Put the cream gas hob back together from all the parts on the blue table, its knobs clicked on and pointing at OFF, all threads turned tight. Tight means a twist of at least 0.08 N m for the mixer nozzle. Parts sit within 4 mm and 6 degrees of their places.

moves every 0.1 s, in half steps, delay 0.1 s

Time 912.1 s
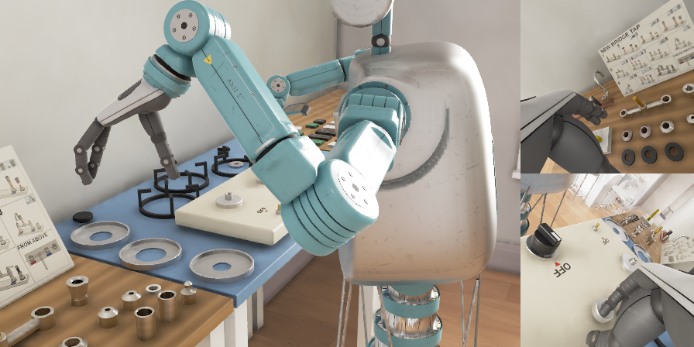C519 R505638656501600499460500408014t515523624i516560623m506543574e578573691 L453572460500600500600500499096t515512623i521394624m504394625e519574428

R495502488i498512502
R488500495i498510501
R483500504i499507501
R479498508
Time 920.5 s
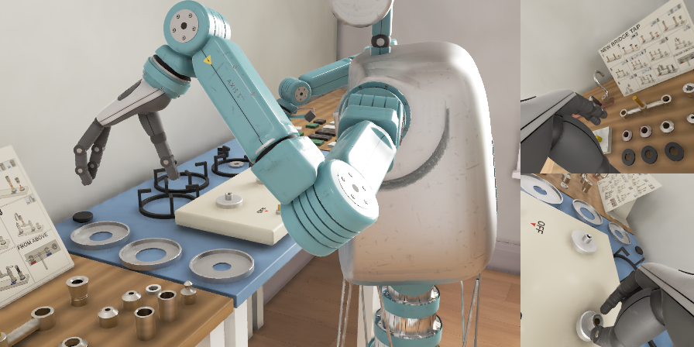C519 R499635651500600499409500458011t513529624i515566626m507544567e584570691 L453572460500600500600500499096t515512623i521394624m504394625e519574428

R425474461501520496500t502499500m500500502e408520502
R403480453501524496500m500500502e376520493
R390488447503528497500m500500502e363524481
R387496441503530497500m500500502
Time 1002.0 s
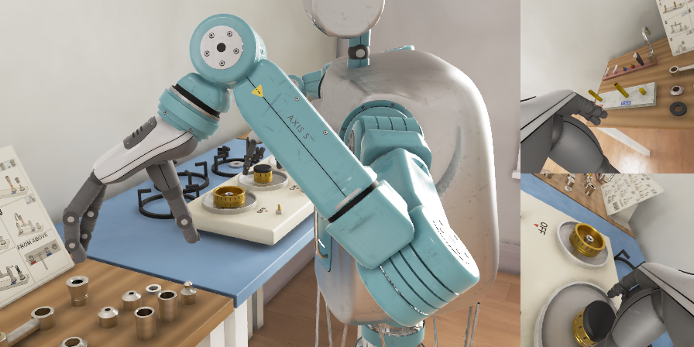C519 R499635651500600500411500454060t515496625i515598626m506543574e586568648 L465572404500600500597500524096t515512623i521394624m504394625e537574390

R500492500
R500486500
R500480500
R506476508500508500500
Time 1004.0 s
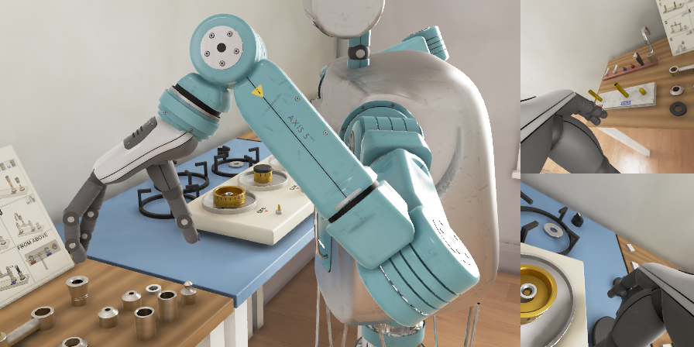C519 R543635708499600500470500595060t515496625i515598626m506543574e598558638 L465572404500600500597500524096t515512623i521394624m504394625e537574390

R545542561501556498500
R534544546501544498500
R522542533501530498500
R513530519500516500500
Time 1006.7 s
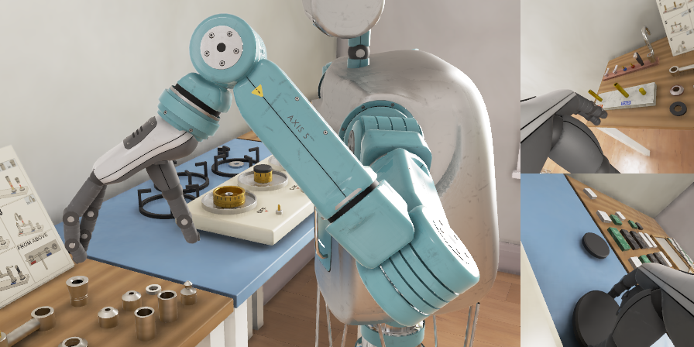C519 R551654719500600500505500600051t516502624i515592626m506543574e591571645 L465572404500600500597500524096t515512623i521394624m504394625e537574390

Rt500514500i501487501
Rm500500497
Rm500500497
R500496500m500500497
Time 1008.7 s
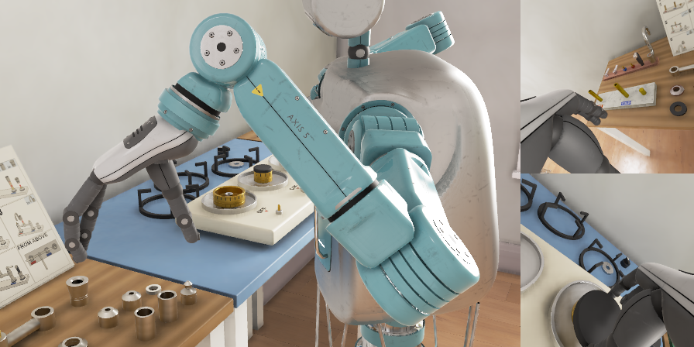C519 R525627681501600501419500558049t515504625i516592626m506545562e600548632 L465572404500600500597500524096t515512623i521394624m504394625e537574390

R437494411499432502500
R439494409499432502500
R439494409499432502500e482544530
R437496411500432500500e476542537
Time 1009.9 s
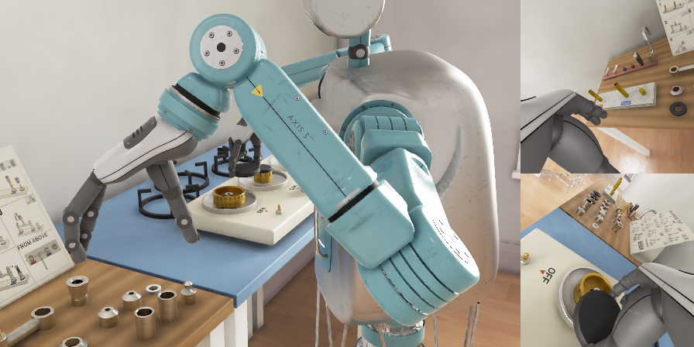C519 R487627625500600501435500424049t515504625i516592626m506545562e572562656 L465572404500600500597500524096t515512623i521394624m504394625e537574390

R461510442499458502500t502512500
R472508457500468500500
R481504473500480500500
R492502488
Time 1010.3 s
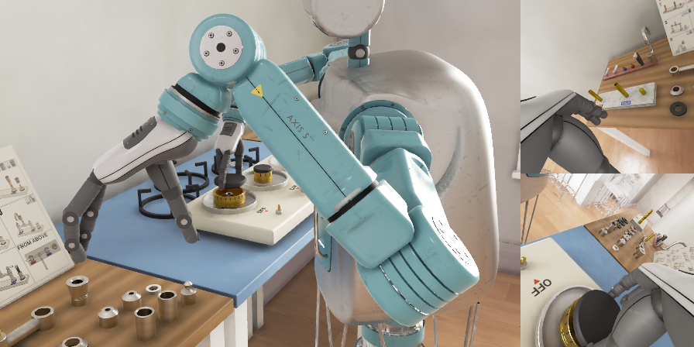C519 R479630614500600501459500409049t516504625i516592626m506545562e553566661 L465572404500600500597500524096t515512623i521394624m504394625e537574390

hold
hold
hold
R500506500498500499500
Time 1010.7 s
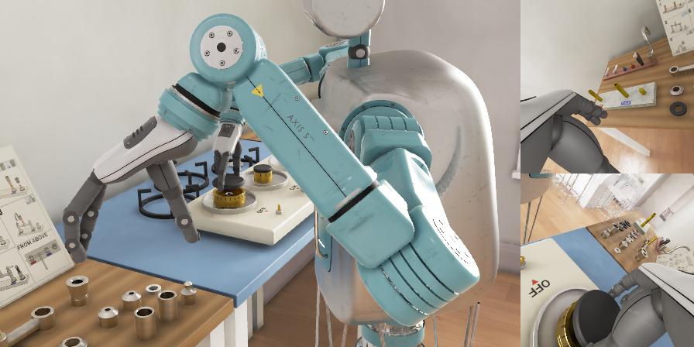C519 R479630613499600500461500408049t517504625i516592626m506545562e550566661 L465572404500600500597500524096t515512623i521394624m504394625e537574390

R500514500
R500518500
R500514500500498500500t499512500
R500510500
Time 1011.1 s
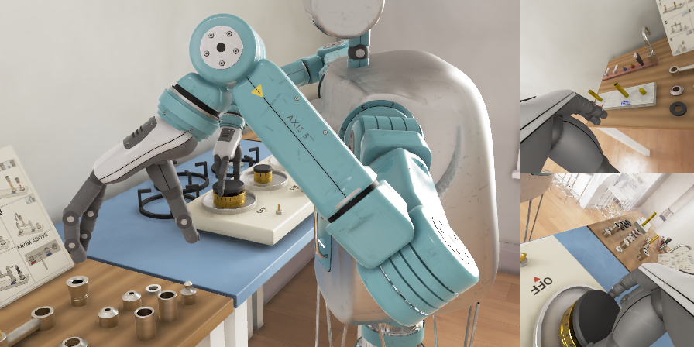C519 R479634613500600500461500408049t516504625i516592626m506545562e549567661 L465572404500600500597500524096t515512623i521394624m504394625e537574390

R500510500
hold
hold
hold
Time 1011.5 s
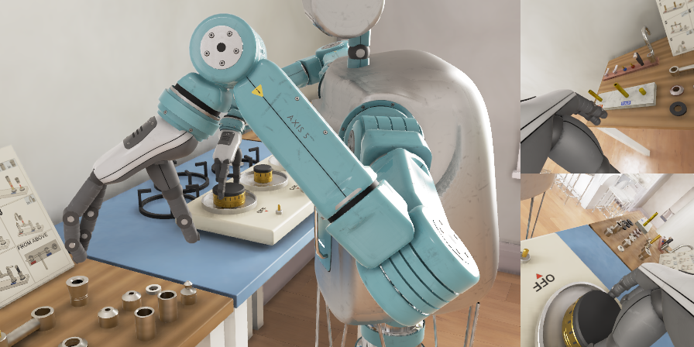C519 R479635613500600500461500408049t516504625i516592626m506545562e548567661 L465572404500600500597500524096t515512623i521394624m504394625e537574390

Lm500501500
Li498500500m500515500
Li496500500m500547485
Li495500500m501555465
Lm502541453
Li498500500m502517465
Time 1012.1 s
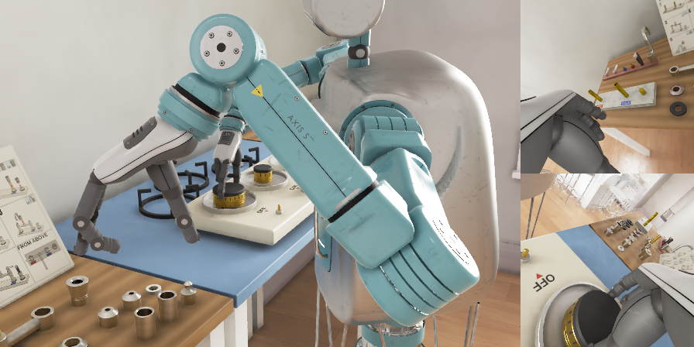C519 R479635613500600500461500408049t515504625i516592626m506545562e548567661 L465572404500600500597500524080t515512623i517394624m504440610e537574390

hold
hold
Lm500500498
R500500500t500506500i500494500 L498500506500504500500t500495501i500505501
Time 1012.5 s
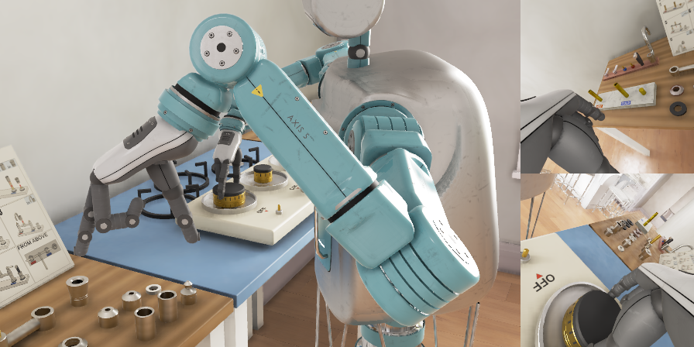C519 R479635613500600500461500408049t515504625i516592626m506545562e548567661 L465572404500600500597500524072t515512623i516394624m506456575e537574390

Rt500499500i500499500 L494498516500512500500t500489501i500511501
Ri500501500 L488496532500524500500t500487501i500512501
R500498500t500499500i500502500 L481494547500536500500t500494500i500506500
R500496500t500499500i500502500 L475494563500550500500t500495500i500504500
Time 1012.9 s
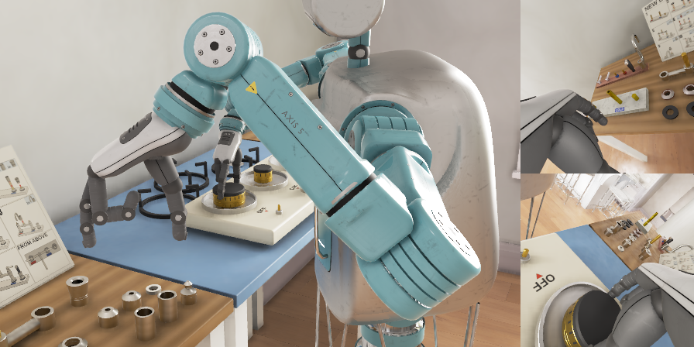C519 R479635613500600500461500408052t515502624i515594626m506545562e548567661 L462571410500600500600500508053t515500624i516407625m506456574e537570390

R500492500t500498500i500503500 L470494577500560500500t500490501i500511501m500500499
R500486500t500497500 L466494587502568501500t500497500i500502500m500501500
R500480500t500495500i500501500m500499502 L465496592502572501500
R498474506500508500500m500499506 L464500593502572501500m500500501
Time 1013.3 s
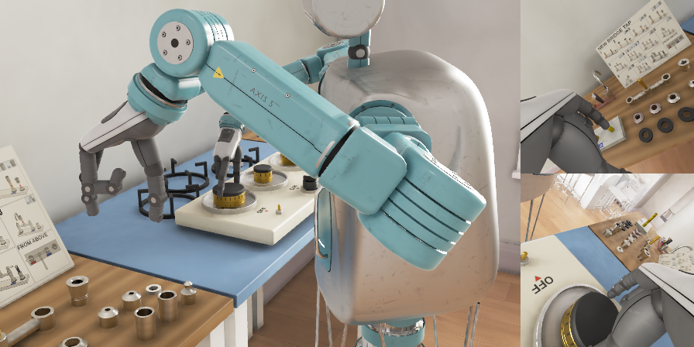C519 R479633613500600500461500408056t515500624i515597626m506545562e549567661 L457570425500600499595499468045t515494625i516412626m506457574e537559390

R496472517500522500500t500497500m500500507 L463504595502572501500e457414528
R491466532500536500500i500501500m500500506e535498496 L463508595502572501500e439430534
R486458543500550500500m500500506 L461514593502572501500
R484452552500560500500 L461518593502572501500
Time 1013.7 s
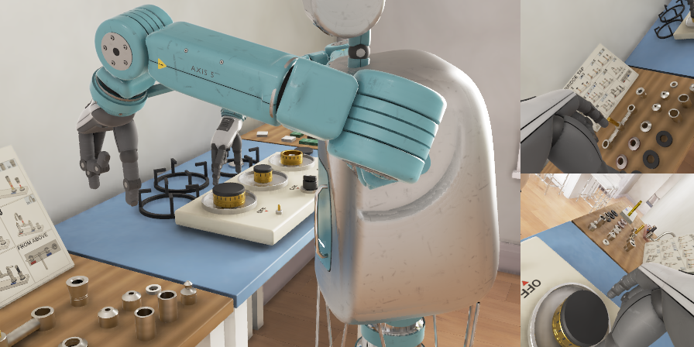C519 R477626617500600500445500417060t515496624i515597626m506544570e554566661 L449571444500600499566499425049t515496624i516410625m506456575e529540396

R481450558500568500500m500500503 L463522595502572501500
R480452559500572500500 L464526593501572498500
R479454561500574500500 L464530590500572500500e394502564
R480460562500574500500e518496495 L465530586502566501500e398524562
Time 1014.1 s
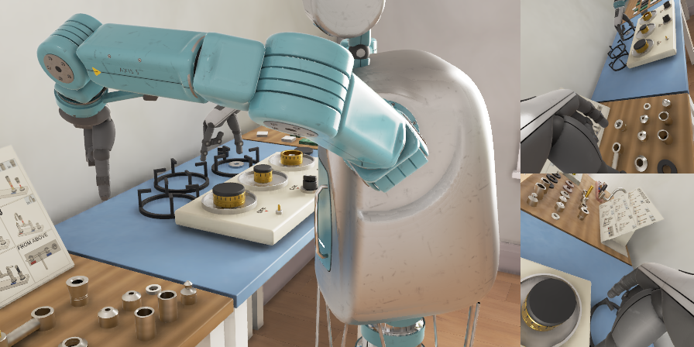C519 R473615631500600500409500459060t515496624i515598626m506544574e564563659 L440577466500600499514499401049t515496624i516410625m506456575e503533411

R480466562500574500500e508500497 L471528576502558501500e412532558
R481472558500568500500 L479524561502548501500e430526556
R484476552500560500500 L483518544502536501500
R487482542500550500500 L489510528500522500500
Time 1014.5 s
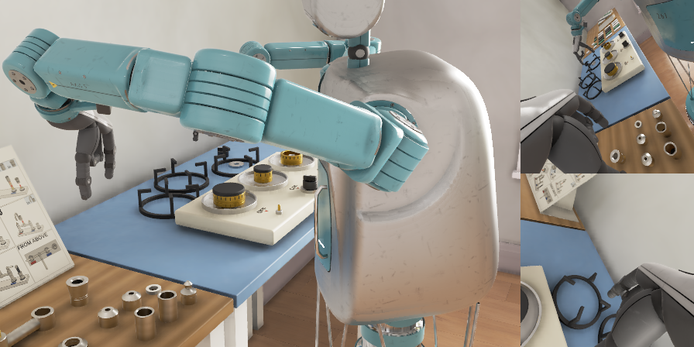C519 R469609642500600500400500502060t515496624i515598626m506544574e564563658 L436582479500600500480500402049t515496624i516410625m506456575e490537420

R491488529500538500500 L495504512
R494494516500522500500
R498498506502510501500
hold
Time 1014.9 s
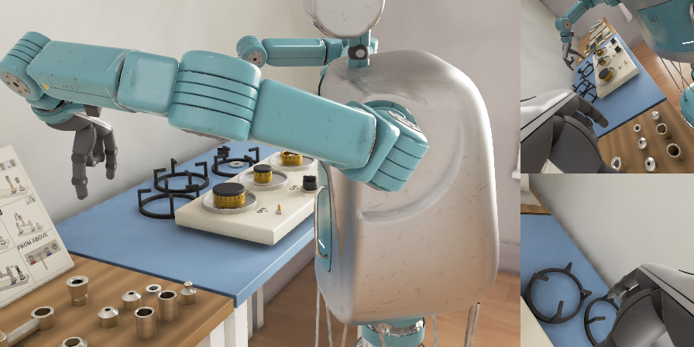C519 R467607648500600500403500526060t515496624i515598626m506544574e562563659 L435583481500600500474500403049t515496624i516410625m506456575e486538425

R500500500500500500500
hold
R500500500
hold
B500497498
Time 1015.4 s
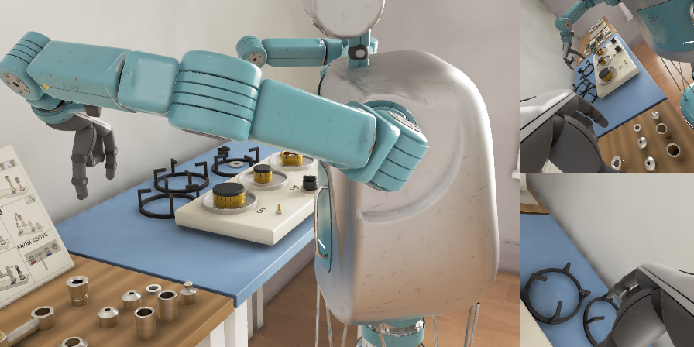C519 R467607648500600500403500526060t515496624i515598626m506544574e562562659 L435583481500600500474500403049t515496624i516410625m506456575e486538425

B499491495
B498485492
L502500504500500500500 B497479489
B496474485
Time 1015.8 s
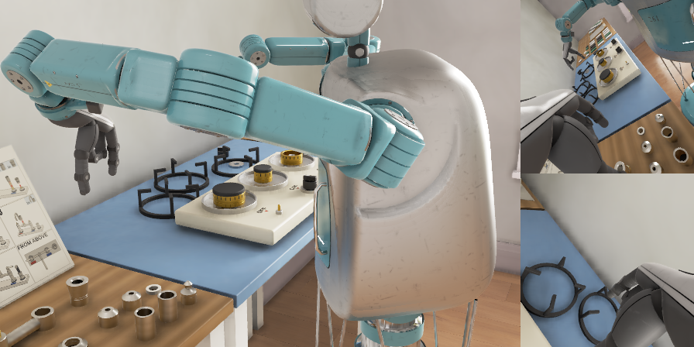C519 R470607654500600500404500527060t515496624i515598626m506544574e564562662 L434583488500600500472500404049t515496624i516410625m506456575e485538429

B495468482
B495463479
B494458477
B493453474
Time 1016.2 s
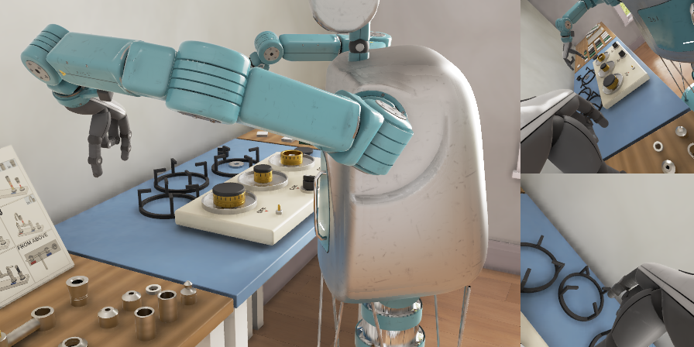C519 R482607677500600500406500534060t515496624i515598626m506544574e577562680 L435583514500600500466500406049t515496624i516410625m506456575e482538453

B492448471
L500498503 B491444469
B491441467
B490438465
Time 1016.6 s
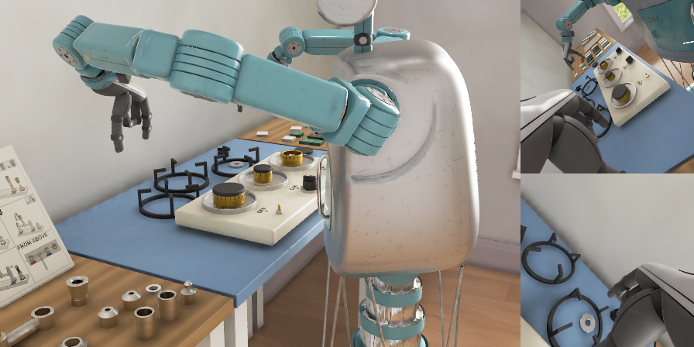C519 R498607704500600500409500541060t515496624i515598626m506544574e591562696 L438583545500600500459500409049t515496624i516410625m506456575e480538477

B490435463
B489433462
B489431461
B489430461
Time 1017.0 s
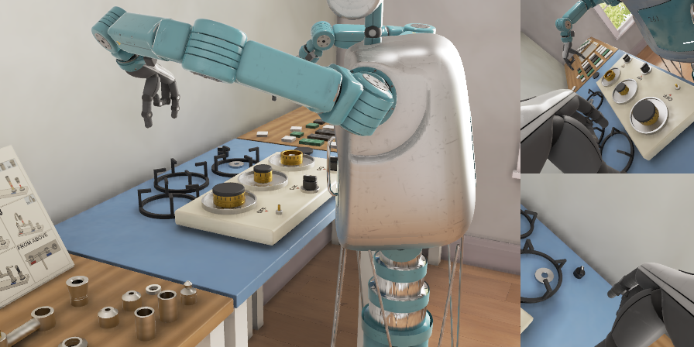C519 R524607739500600500414500551060t515496624i515598626m506544574e615562721 L447583589500600500448500414049t515496624i516410625m506456575e480538515

B489429460
B488428460
B488428460
B488429460
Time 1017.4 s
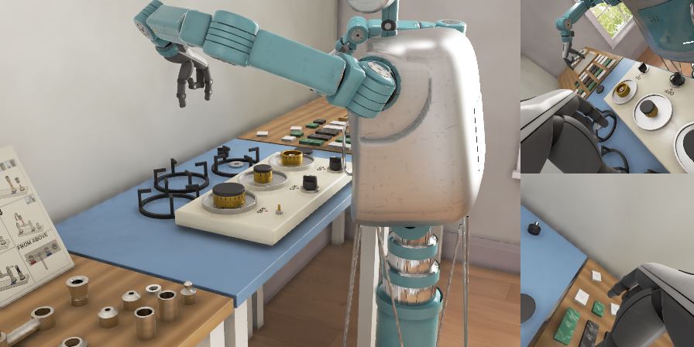C519 R562607778500600500422500563060t515496624i515598626m506544574e653562749 L464583639500600500437500422049t515496624i516410625m506456575e488538567

B489431461
B489432462
B490434463
B490437464
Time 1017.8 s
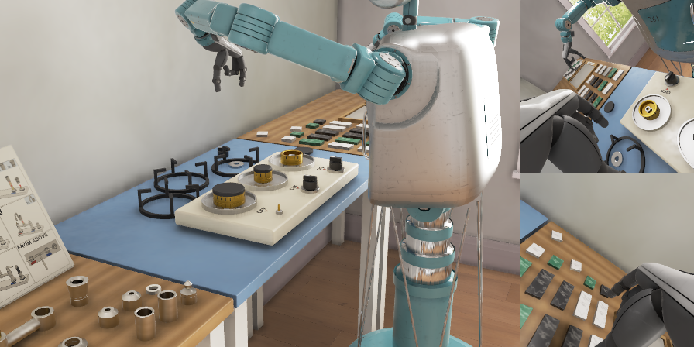C519 R593607803500600500429500571060t515496624i515598626m506544574e677562763 L481583676500600500429500429049t515496624i516410625m506456575e496538596

B490440466
B491443469
B492447471
B493452473
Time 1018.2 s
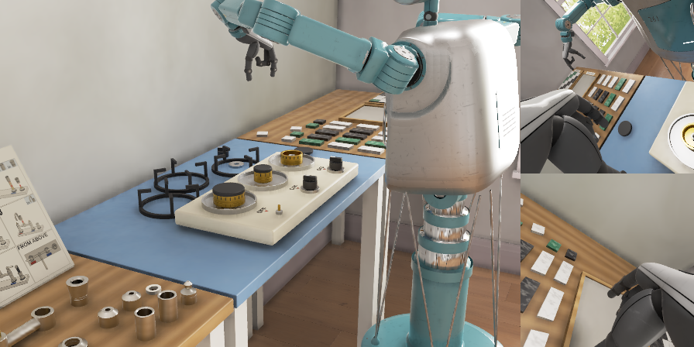C519 R630607827499600500437500578060t515496624i515598626m506544574e712562779 L504583713500600500422500438049t515496624i516410625m506456575e512538636

B494457475
B494461478
B495466481
B496472484
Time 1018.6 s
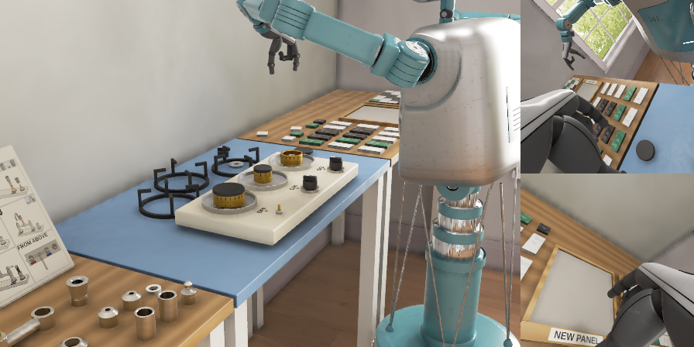C519 R653607839499600500443500582060t515496624i515598626m506544574e732562786 L520583734500600500418500443049t515496624i516410625m506456575e523538657

B497478487
B498483491
B499489494
hold
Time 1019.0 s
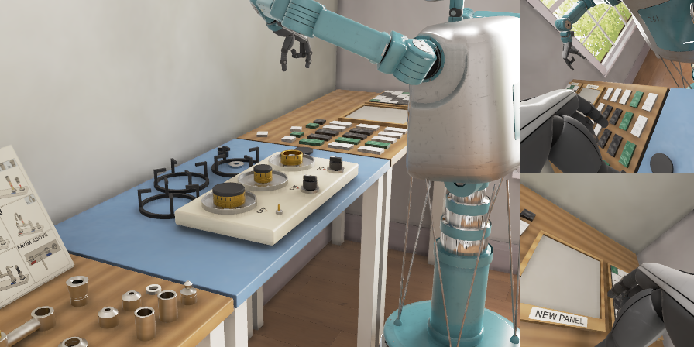C519 R663607844499600500445500584060t515496624i515598626m506544574e740562788 L527583742500600500416500446049t515496624i516410625m506456575e527538665

hold
hold
hold
hold
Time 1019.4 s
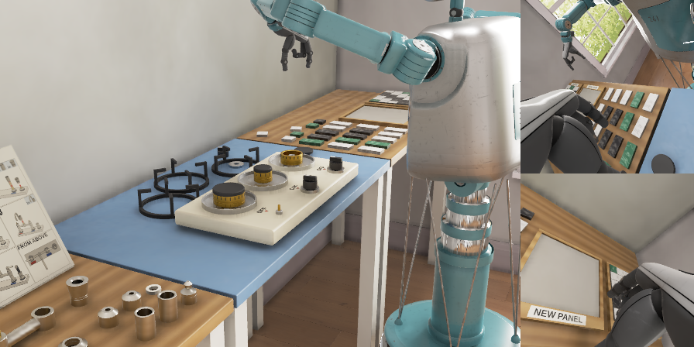C519 R664607844500600500446500584060t515496624i515598626m506544574e741562788 L528583743500600500416500446049t515496624i516410625m506456575e528538666

hold
hold
hold
hold
L502514501
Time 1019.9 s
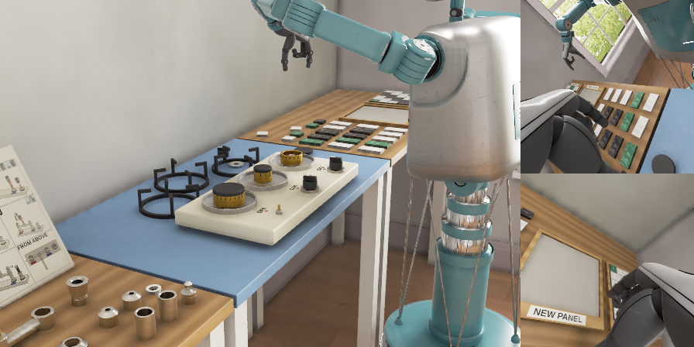C519 R664607844500600500446500584060t515496624i515598626m506544574e742562788 L528583743500600500416500446049t515496624i516410625m506456575e528538666

L503530503
L503552505
L506570508
L508592509
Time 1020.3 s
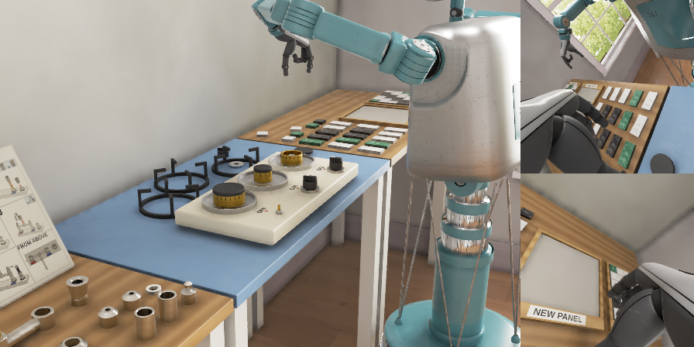C519 R664607844500600500446500584060t515496624i515598626m506544574e742562788 L528588743500600500416500446049t515496624i516410625m506456575e527541666

L509608511
L509618514
L511622515
L512622513e496542526
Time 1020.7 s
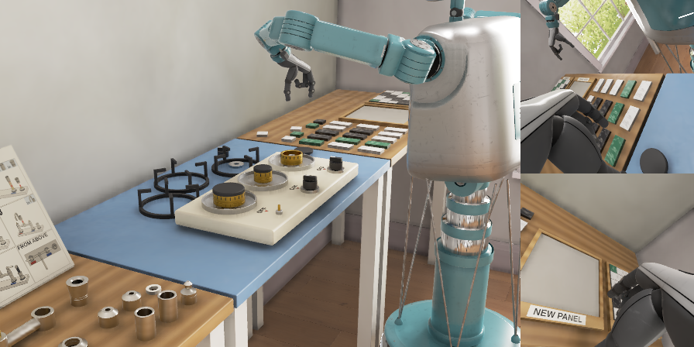C519 R664607844500600500446500584060t515496624i515598626m506544574e742562788 L530610746500600500416500446049t515496624i516410625m506456575e524549668

L511614512e502526537
L508578507e505510528
L502534501e502504513
L500506500e502496501
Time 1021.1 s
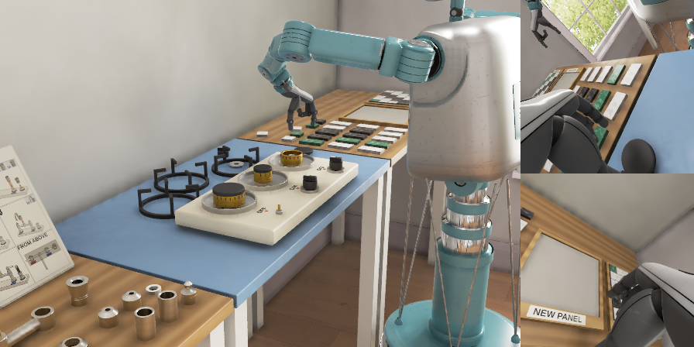C519 R664607844500600500446500584060t515496624i515598626m506544574e742562788 L532633748500600500416500446049t515496624i516410625m506456575e524556675

hold
hold
hold
hold
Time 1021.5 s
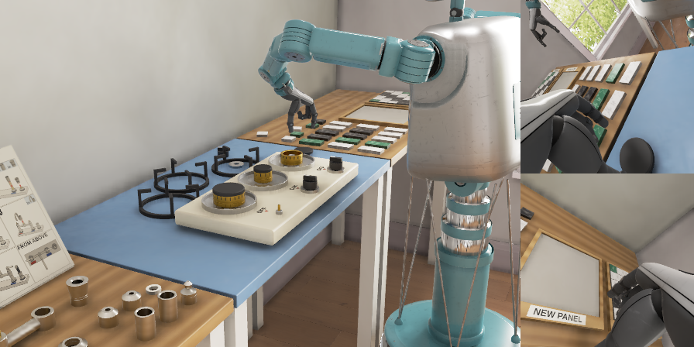C519 R664607844500600500446500584060t515496624i515598626m506544574e742563788 L532633748500600500416500446049t515496624i516410625m506456575e524556676

L498498499
L494496495499498502500
L484492488499496504500
L473486479498496506500
L461476469498494506500
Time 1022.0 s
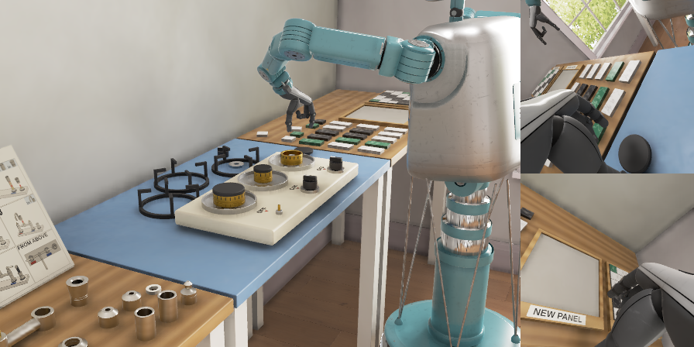C519 R664607844500600500446500584060t515496624i515598626m506544574e742563788 L530632746498600499417498444049t515496624i516410625m506456575e524555674

L453470459496492507500
L446464450494488510500e501462459
L441458440494486513500e505458451
L439452430495484512500e506460444
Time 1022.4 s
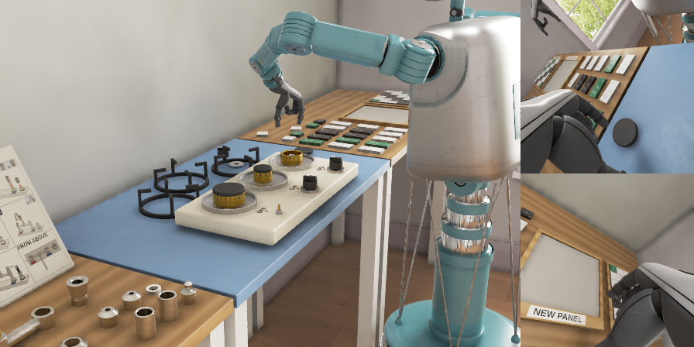C519 R664607844500600500446500584060t515496624i515598626m506544574e742562788 L519625737492600496421491439049t515496624i516410625m506456575e524549667

L438450419494482510500e508464436
L440448411495480509500e515464425
L445446405495480509500e517472419
L455450400495478506500e521480415
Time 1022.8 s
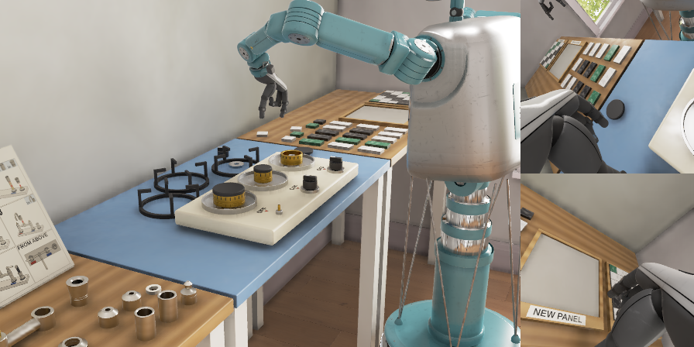C519 R664607844500600500446500584060t515496624i515598626m506544574e742562788 L506615719485599491431484429049t515496624i516410625m506456575e526541653

L465454398497476503500e527484412
L476462397500476500500e529496409
L486472400503478497500e531508410
L498482408502480494500e531518416
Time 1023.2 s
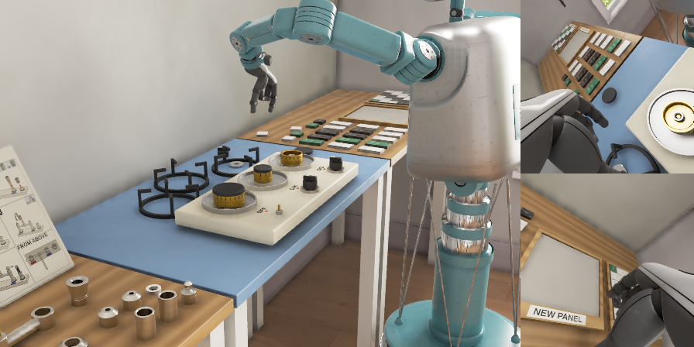C519 R664607844500600500446500584060t515496624i515598626m506544574e742563788 L500606698485598489444482419049t515496624i516410625m506456575e532539634

L507492419505482491500e530534420
L514502432506484490500e528544429
L516510445506486490500e524554439
L518518458506488490500e519560450
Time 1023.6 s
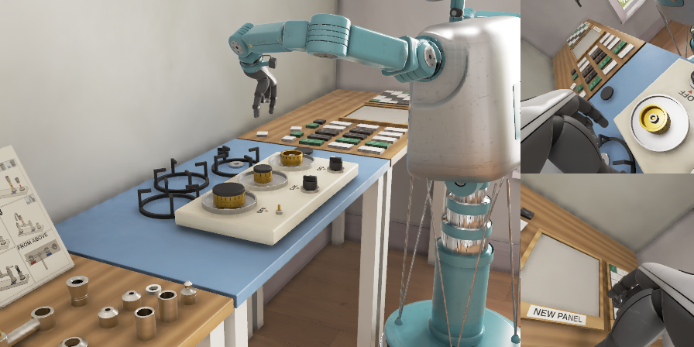C519 R664607844500600500446500584060t515496624i515598626m506544574e742563788 L502605681494600493455491411049t515496624i516410625m506456575e539549613

L521524473506492490500e514564462
L522528490505494488500e507568477
L524528505506498490500e501570490
Re500502503 L527526518505504491500e497568497
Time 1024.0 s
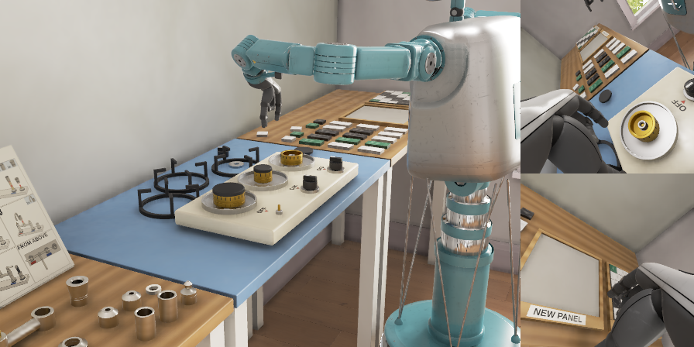C519 R664607844500600500446500584060t515496624i515598626m506544574e742562788 L506610678501600497459497409049t515496624i516410625m506456575e541559608

Re501506498 L529522531507508492500e491564511
L528520543504510493500e484562521
L528510551504512495500e481556531
L529508552504514498500e480550535
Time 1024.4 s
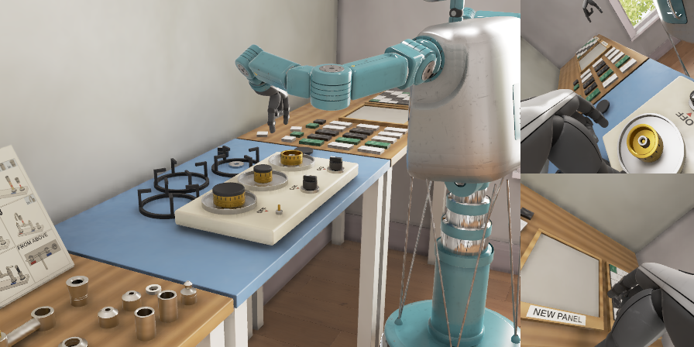C519 R664607844500600500446500584060t515496624i515598626m506544574e742563788 L512614685506600500454503411049t515496624i516410625m506456575e539573609

L528502553503514500500e480540538
L525498554502514501500e477530541
L523494552502514504500e477524544
L522494548500514506500e480518541
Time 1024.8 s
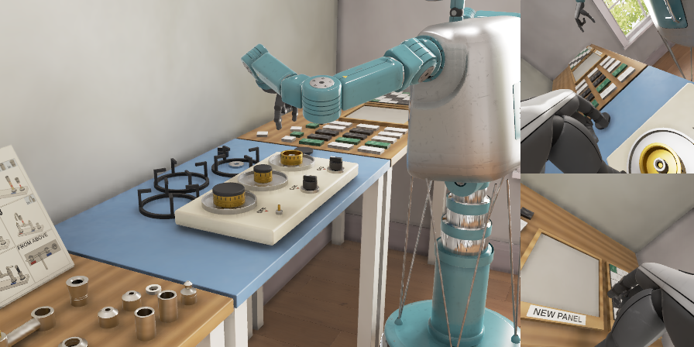C519 R664607844500600500446500584060t515496624i515598626m506544574e742562788 L518615696506600501445504417049t515496624i516410625m506456575e535582617

L519490543500512506500e481512540
L517490536500512506500e484506534
L516492530499510504500e486504528
L512492523499508504500e490502523
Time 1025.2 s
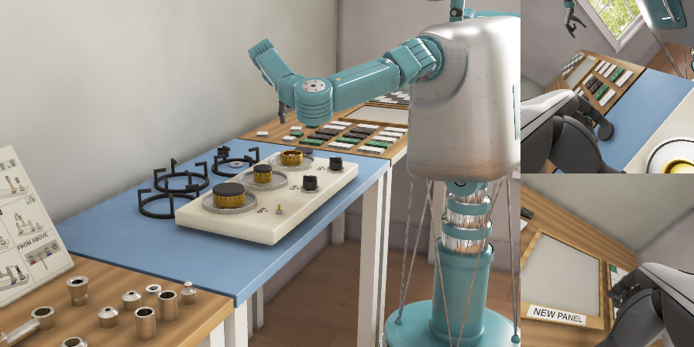C519 R664607844500600500446500584060t515496624i515598626m506544574e742563788 L522613705502600500437501423049t515496624i516410625m506456575e530585627

L508494518500506503500e493502518
L506496511
hold
L500500500500500500500
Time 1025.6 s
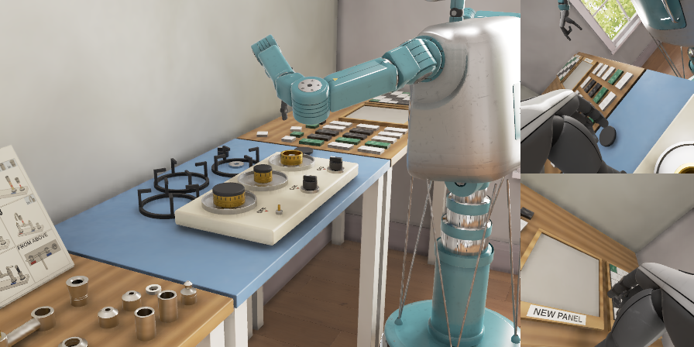C519 R664607844500600500446500584060t515496624i515598626m506544574e742563788 L524612708500600500435500424049t515496624i516410625m506456575e529585630

L500500500
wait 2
L502510513
L506520527
L512536545
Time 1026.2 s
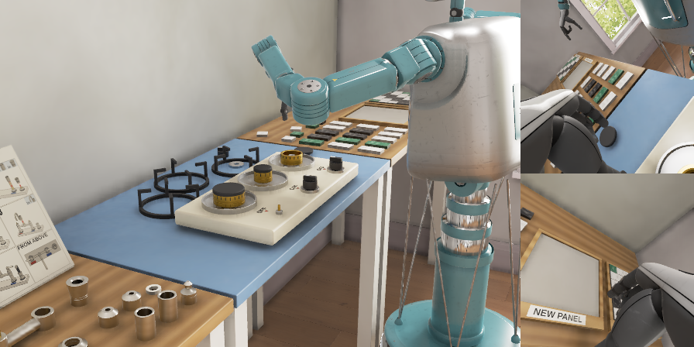C519 R664607844500600500446500584060t515496624i515598626m506544574e742563788 L524613710500600500435500424049t515496624i516410625m506456575e529586630

L514548560500502500500
L518562580
L520570592
L524576598502502501500
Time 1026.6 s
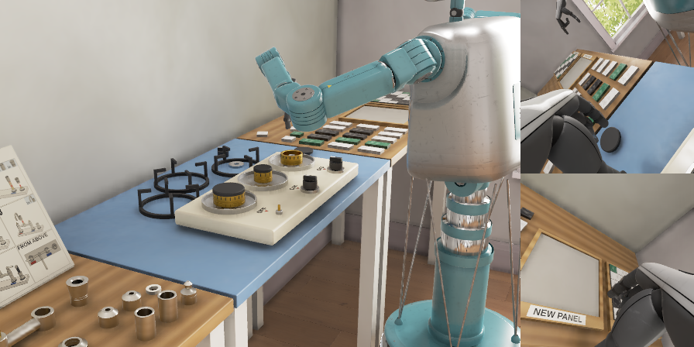C519 R664607844500600500446500584060t515496624i515598626m506544574e742563788 L527624724501600500434500425049t515496624i516410625m506456575e528593640

L524576598
L522570591
L519560578
L513546559500500503500
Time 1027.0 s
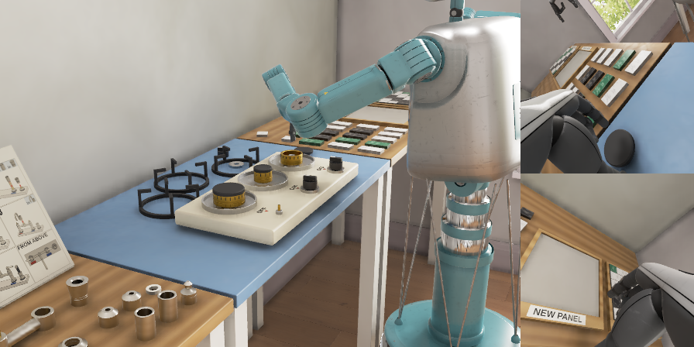C519 R664607844500600500446500584060t515496624i515598626m506544574e742563788 L532641745501600500433500426049t515496624i516410625m506456575e530603662

L510534540
L504518522
L502506507
hold
